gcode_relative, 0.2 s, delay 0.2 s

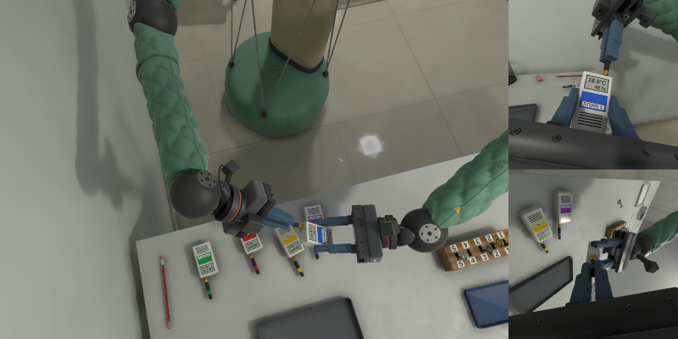R 703 526 214, -42 69 -59, -74 11 66, 7. L 673 597 171, 65 -73 -21, -76 -63 -18, 44. Camera 845 560 923, -25 -21 -95, -65 76 0

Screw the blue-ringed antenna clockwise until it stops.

T1 G91 G1 X0.2 Y0.7 Z0.2 A-11.8 B14.6 C-15.5 S0.0
T2 G91 G1 X0.0 Y0.0 Z0.0 A0.0 B0.0 C0.0 S34.3
